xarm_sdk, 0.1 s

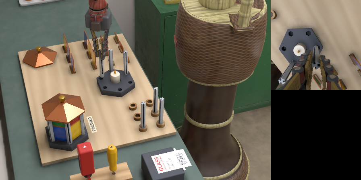R 545 211 1080, 0 0 -100, 95 -30 0, 14. Base. Camera 564 1667 2111, -8 -76 -65, -99 11 0
arm.set_servo_cartesian([545.2, 210.6, 1080.1, -179.9, 0.0, 72.4])
arm.set_gripper_position(93)
base.move(0.0, 0.0, 0.0)

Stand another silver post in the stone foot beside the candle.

arm.set_servo_cartesian([549.7, 203.6, 1074.8, -180.2, 0.1, 72.3])
arm.set_gripper_position(2)
base.move(0.1, 0.0, 0.0)
